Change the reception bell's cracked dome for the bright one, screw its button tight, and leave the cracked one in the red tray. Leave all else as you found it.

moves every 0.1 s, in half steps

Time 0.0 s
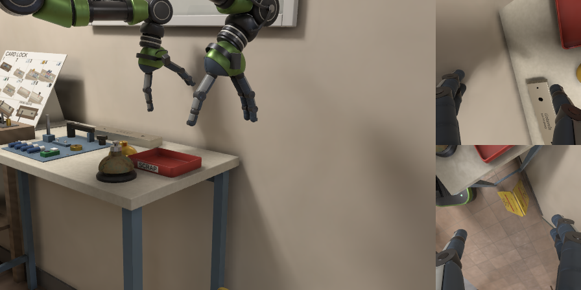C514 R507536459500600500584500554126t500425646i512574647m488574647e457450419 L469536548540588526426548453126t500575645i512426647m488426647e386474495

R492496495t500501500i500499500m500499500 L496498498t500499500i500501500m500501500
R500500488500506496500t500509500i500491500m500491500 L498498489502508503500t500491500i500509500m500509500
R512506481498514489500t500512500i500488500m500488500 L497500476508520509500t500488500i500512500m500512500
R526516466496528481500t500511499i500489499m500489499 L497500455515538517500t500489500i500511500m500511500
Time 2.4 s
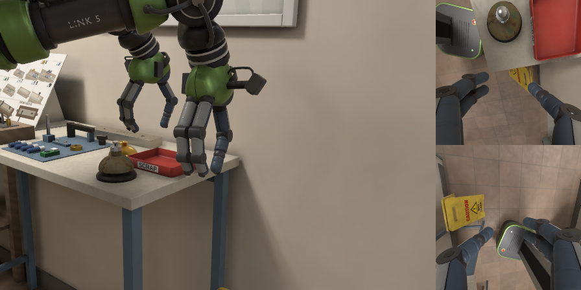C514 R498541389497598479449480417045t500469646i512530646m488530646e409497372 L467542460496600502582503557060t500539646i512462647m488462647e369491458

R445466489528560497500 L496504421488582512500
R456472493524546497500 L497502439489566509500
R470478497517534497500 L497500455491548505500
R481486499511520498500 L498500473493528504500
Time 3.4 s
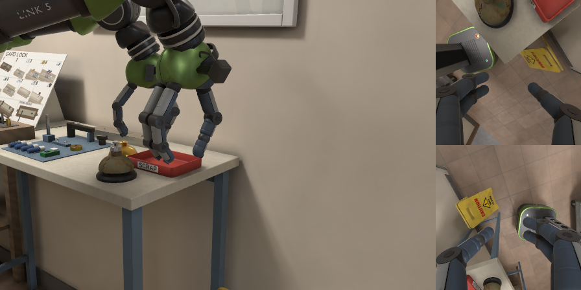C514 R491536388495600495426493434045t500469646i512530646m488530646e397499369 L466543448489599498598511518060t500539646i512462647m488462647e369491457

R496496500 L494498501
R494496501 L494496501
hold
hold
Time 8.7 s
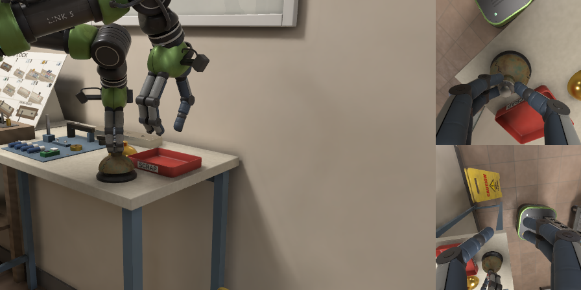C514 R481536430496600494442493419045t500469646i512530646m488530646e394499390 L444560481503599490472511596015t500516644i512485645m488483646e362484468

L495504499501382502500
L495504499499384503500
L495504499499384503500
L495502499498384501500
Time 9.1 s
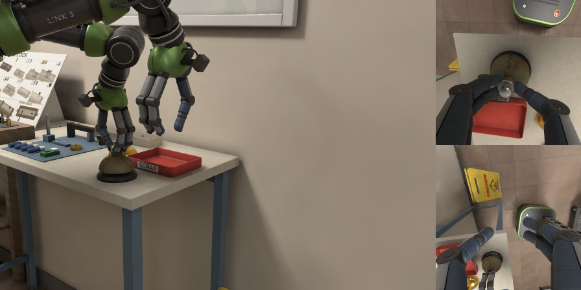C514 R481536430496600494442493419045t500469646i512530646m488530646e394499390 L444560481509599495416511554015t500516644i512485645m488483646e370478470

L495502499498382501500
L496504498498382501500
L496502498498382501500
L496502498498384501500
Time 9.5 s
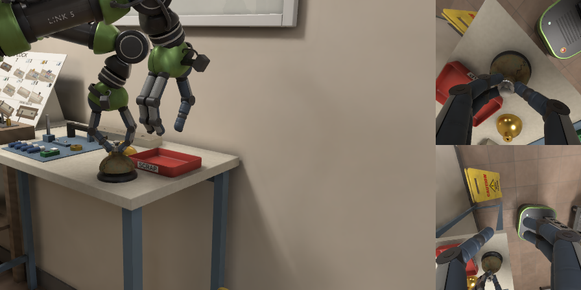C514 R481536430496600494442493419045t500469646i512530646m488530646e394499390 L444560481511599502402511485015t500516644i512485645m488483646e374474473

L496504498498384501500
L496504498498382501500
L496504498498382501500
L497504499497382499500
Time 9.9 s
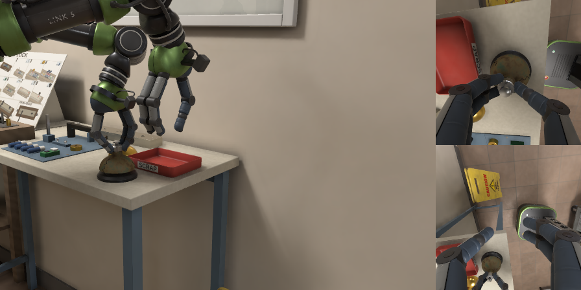C514 R481536430496600494442493419045t500469646i512530646m488530646e394499390 L444560480506599509436511424015t500515644i512485645m488483646e371477476

L497504499497382499500
L497504499497382499500
L497504499497382499500
L496504500499384498500
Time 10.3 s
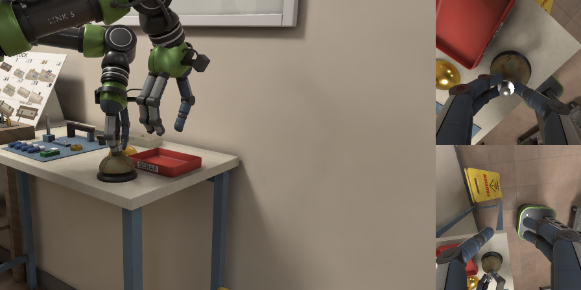C514 R481536430496600494442493419045t500469646i512530646m488530646e393499390 L445560480500599511494511401015t500516644i512485645m488483646e363483476

L496506500499384498500
L496506500499382498500
L496504500499382498500
L496506500499384498500
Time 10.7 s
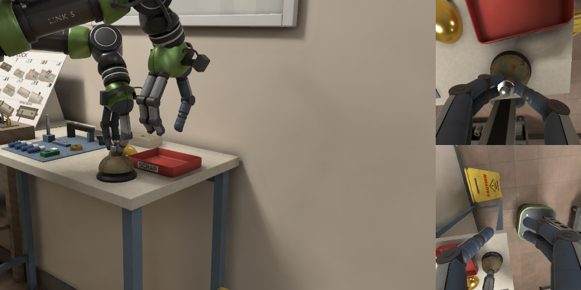C514 R481536430496600494442493419045t500469646i512530646m488530646e393499390 L445560481492599508568511428015t500516644i512485645m488483646e354488474

L496506500499386498500t500476488m500523490
L496506500501400497500
L496506500501422497500
L496506498501450497500
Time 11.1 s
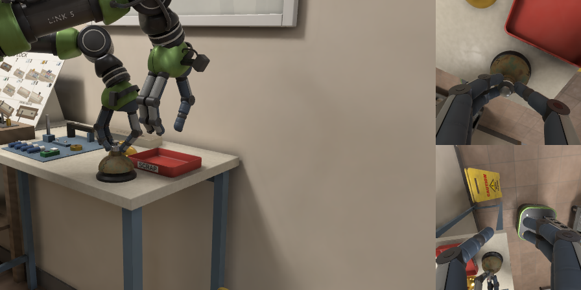C514 R481536430496600494442493419045t500469646i512530646m488530646e394499390 L445560481490599503597511477015t500516644i512485645m488483646e349491472

L496506498
L496506498500490500500
hold
L496506498500500500500
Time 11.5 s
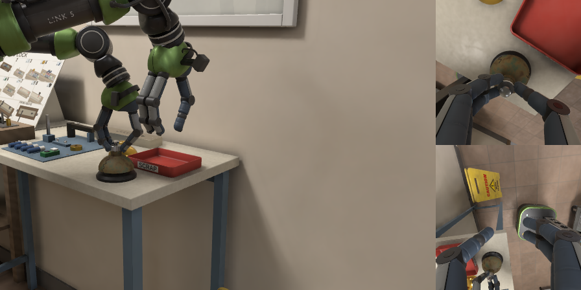C514 R481536430496600494442493419045t500469646i512530646m488530646e394499390 L445560481490599502598510484015t500515644i512485645m488483646e349491472

hold
Lt500477489i500519492m500522490
Lt500489496i500509497m500511496
L495504496500504500500t500501500i500500501m500500501
L495502496500520500500t500502500i500499500m500499500
L495502496500546500500t500502500i500498500m500498500
L495500496500580500500t500503500i500497500m500497500
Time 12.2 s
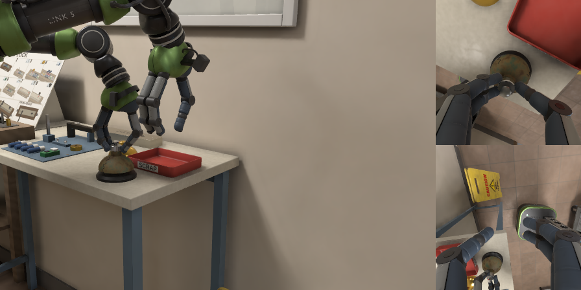C514 R481536430496600494442493419045t500469646i512530646m488530646e394499390 L445560481490599503595511472021t500519644i512482646m488481646e349491472

L495496496500612500500i500497500m500496500
L495494499497632499500t500502500
L496492498497640499500m500499500
L495494499497642499500
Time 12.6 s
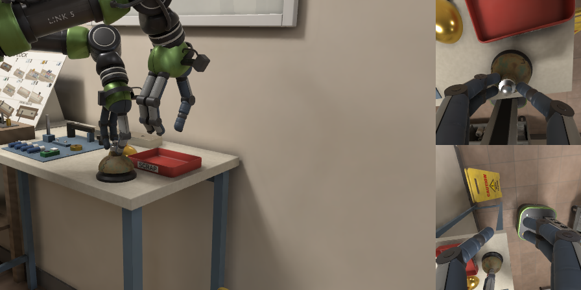C514 R481536430496600494442493419045t500469646i512530646m488530646e394499390 L444560480494599510551511415026t500521644i512479646m488477646e354488475

L496494500497642499500t500501500i500499500m500499500
L496494500497644499500t500502501i500498500
L494494501498644501500t500503501i500498500
L493496500500642500500i500498500
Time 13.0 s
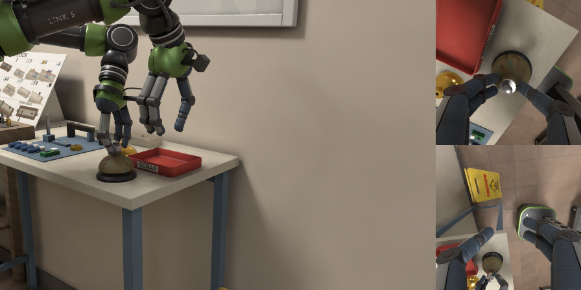C514 R481536430496600494442493419045t500469646i512530646m488530646e393499390 L444559481503599510476511404028t500523645i512478646m488477646e365481477

L494498501500642500500
L494498501500642500500
L494498501499642503500t500501500
L495498503501642502500
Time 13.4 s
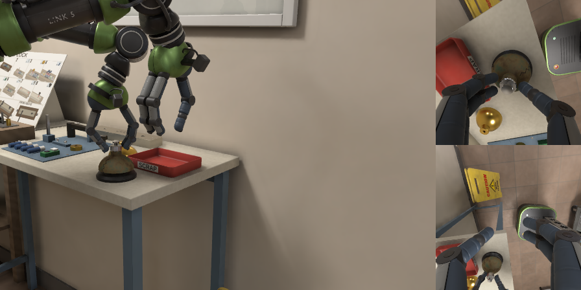C514 R481536430496600494442493419045t500469646i512530646m488530646e393499390 L444559481511599503406511468031t500525645i512476646m488476646e372476475

L497498502501644502500
L497498502501644502500
L497498502501644502500
L498498504500642500500
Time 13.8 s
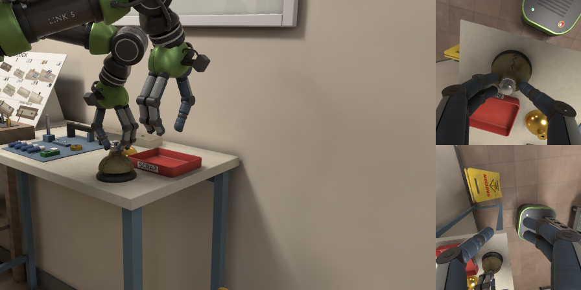C514 R481536430496600494442493419045t500469646i512530646m488530646e393499390 L444559481509599494416511553032t500525645i512476646m488476646e371477470

L498498504502642499500
L499498503502642499500
L500498500502644499500
L500498500502644499500
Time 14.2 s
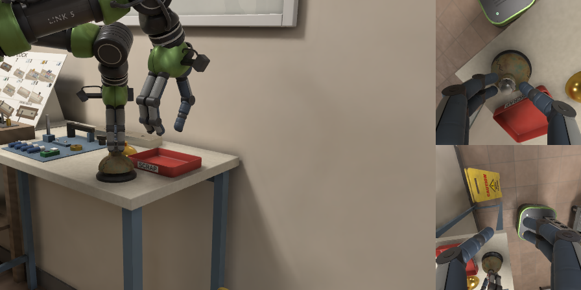C514 R481536430496600494442493419045t500469646i512530646m488530646e393499390 L444559482502599489477511597032t500525645i512476646m488476646e361484468

L500498500502642499500
L500498500502638499500
L500500500502634499500
L499500498501614497500
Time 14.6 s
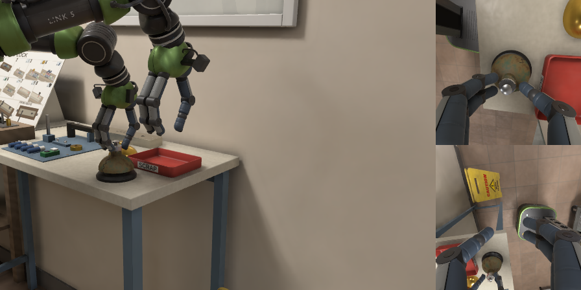C514 R481536430496600494442493419045t500469646i512530646m488530646e394499390 L445559481492599492568511573032t500525645i512476646m488476646e351490469

L500498500501588497500
L498498501499556498500
hold
L496500500500510500500
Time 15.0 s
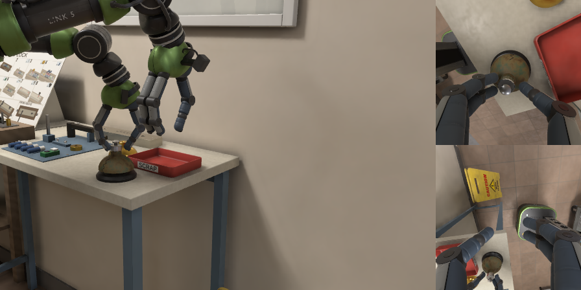C514 R481536430496600494442493419045t500469646i512530646m488530646e394499390 L445559482490599496592510539032t500525645i512476646m488476646e348491470

hold
L497498499
hold
L497498499499498498500t500495500i500504500m500504500
L497498499499496498500
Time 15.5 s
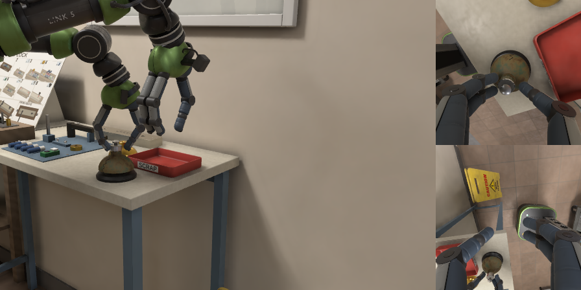C514 R481536430496600494442493419045t500469646i512530646m488530646e394499390 L445559481490599497592510538032t500525645i512476646m488477646e348491470

L497498499500492500500t500495500i500504500m500504500
L497498499500490500500t500495500i500504500m500504500
L496498500500478500500t500495500i500504500m500504500
L496500500500458500500t500495500i500499500m500505500
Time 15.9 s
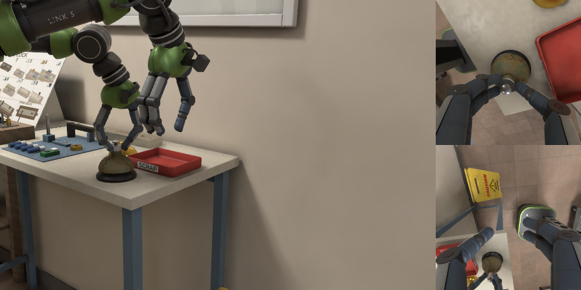C514 R481536430496600494442493419045t500469646i512530646m488530646e394499390 L445559481491599496590510542021t500519645i512481646m488481646e348491470

L496500500500432500500t500495498i500503499m500504499
L494502501500408500500t500485493i500511496m500511496
L494504501500392500500t500477488i500519493m500518492
L492504502500386500500t500475487i500519492m500519492
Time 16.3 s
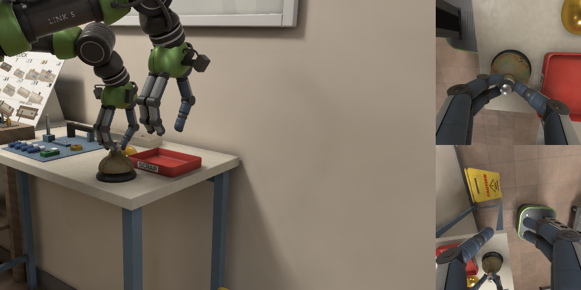C514 R481536430496600494442493419045t500469646i512530646m488530646e394499390 L445559482494599491556511582016t500516644i512483646m488483646e352489468

L491506501500384500500
L490506499501384502500i500519492
L492504498501382502500t500477489
L492504498501382502500
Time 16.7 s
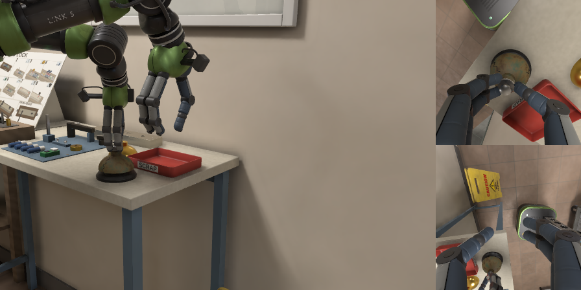C514 R481536430496600494442493419045t500469646i512530646m488530646e393499390 L444559482502599490488511599015t500516644i512483646m488484646e360485468

L492504495499384503500
L492502495499384503500
L492502495498384501500
L494504494498384501500
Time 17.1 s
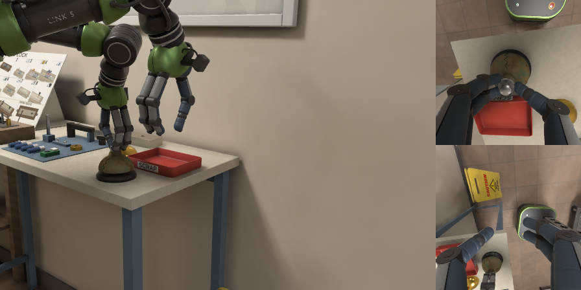C514 R481536430496600494442493419045t500469646i512530646m488530646e394499390 L444559482509599494426511566015t500516644i512483646m488484646e369479469

L496502493498384501500
L496502493498384501500
L498502492498384501500
L499500494498384501500
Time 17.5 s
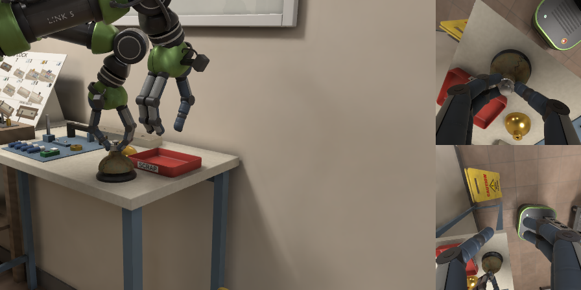C514 R481536430496600494442493419045t500469646i512530646m488530646e393499390 L443559481511599501401511501015t500516644i512483646m488484646e373475473

L499500494497382499500
L501502495497382499500
L501502495497382499500
L502500496497384499500
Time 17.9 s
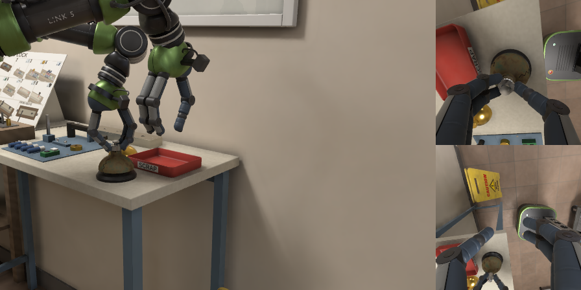C514 R481536430496600494442493419045t500469646i512530646m488530646e394499390 L443559481507599508425511434015t500516644i512483646m488484646e371477476

L502500496498384497500
L503502498498384497500
L503502498498382497500
L504502500499382498500
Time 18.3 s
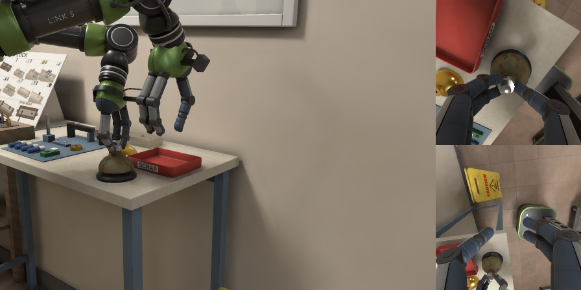C514 R481536430496600494442493419045t500469646i512530646m488530646e394499390 L444559480500599511487511401015t500516644i512483646m488484646e363483476

L503502501499382498500
L504502502499382498500
L502502503500382496500
L500502504500384496500
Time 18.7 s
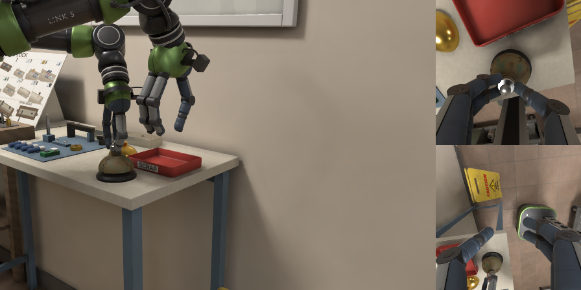C514 R481536430496600494442493419045t500469646i512530646m488530646e394499390 L445559480492599509556512418015t500516644i512483646m488484646e355488475

L500502504501386497500
L500502504501394497500
L498502504501412497500
L498502504501438497500
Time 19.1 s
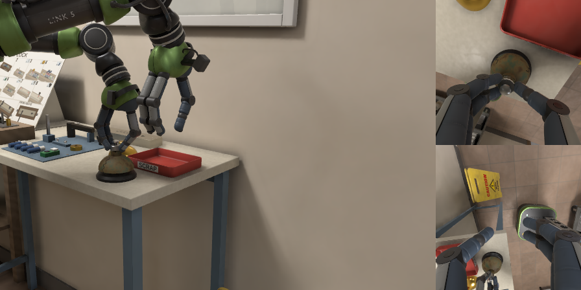C514 R481536430496600494442493419045t500469646i512530646m488530646e394499390 L445559481489599503594511469015t500516644i512483646m488484646e349491472

L497504502501466497500
hold
hold
hold
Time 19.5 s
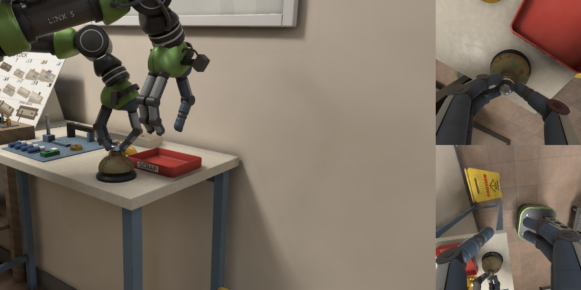C514 R481536430496600494442493419045t500469646i512530646m488530646e394499390 L445559481490599502598510484015t500515644i512483646m488484646e348491472

L497502502t500480491i500518493m500517493
L497500502500508500500t500491496i500508497m500508497
L496500500500530500500t500501500i500499500m500499500
L495500499500558500500t500501500i500498500m500498500
L495498499500594500500t500502500i500497500m500497500
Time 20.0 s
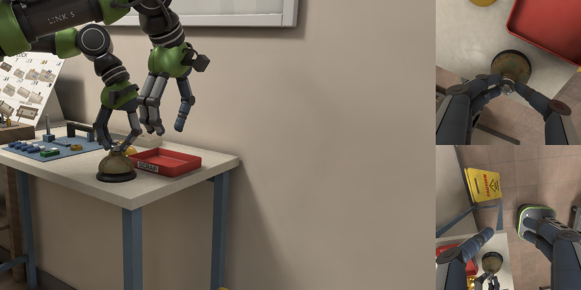C514 R481536430496600494442493419045t500469646i512530646m488530646e394499390 L445559481490599503594511468020t500518644i512481646m488482646e349491472

L494498497500622500500t500503500i500497500m500496500
L495496496499638498500
L495496496497642499500i500499500
L496494498497642499500
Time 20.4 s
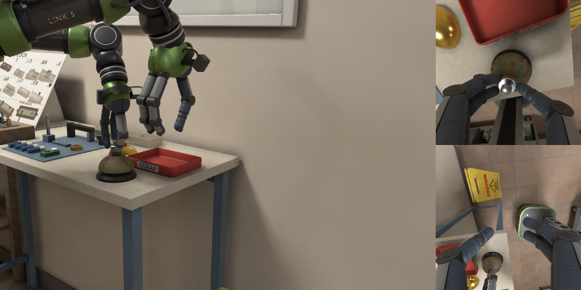C514 R481536430496600494442493419045t500469646i512530646m488530646e393499390 L444559480495599510543511411026t500521644i512478646m488478646e355487475

L495496499497642499500t500502500i500499500m500499500
L495496499498642501500t500503501m500498501
L493496500498644501500t500503501i500498501
L494496501498644501500
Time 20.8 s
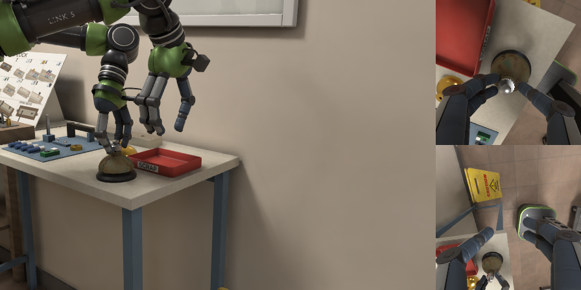C514 R481536430496600494442493419045t500469646i512530646m488530646e393499390 L444559480504599510458511410029t500523645i512477646m488477647e366481476

L494498501498642501500m500499500
L494498501500642500500t500501500
L494498501500642500500
L494498501501642502500
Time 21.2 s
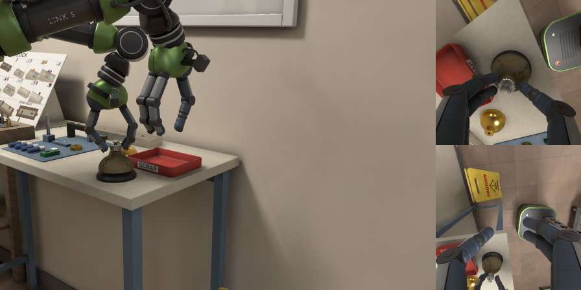C514 R481536430496600494442493419045t500469646i512530646m488530646e393499390 L443559481511599503404511476032t500525645i512476647m488476647e372476474

L497496502501642502500
L499496503501642502500
L498498504500644500500
L498500504502644499500
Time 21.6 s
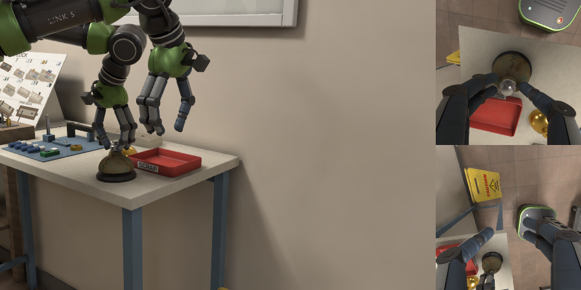C514 R481536430496600494442493419045t500469646i512530646m488530646e393499390 L444559481509599494414511550032t500525645i512476647m488476647e369478470

L498498504502644499500
L498498501502642499500
L500498500502642499500
L500498500502642499500
